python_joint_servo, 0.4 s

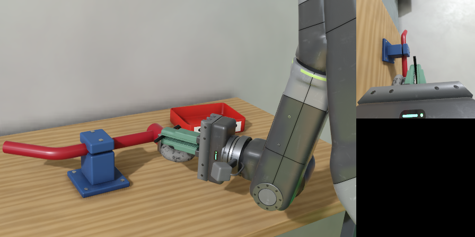R joints -24 30 138 -10 -78 -88, 462 153 135, 83 56 0, 1 -1 100, 6. Torso joints 380. Base. Camera -215 488 476, 82 -43 -37, -45 -89 4
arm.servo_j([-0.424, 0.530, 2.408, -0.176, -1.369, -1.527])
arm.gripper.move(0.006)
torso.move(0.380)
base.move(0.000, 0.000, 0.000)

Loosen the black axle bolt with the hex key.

arm.servo_j([-0.327, 0.539, 2.419, -0.349, -1.396, -1.501])
arm.gripper.move(0.000)
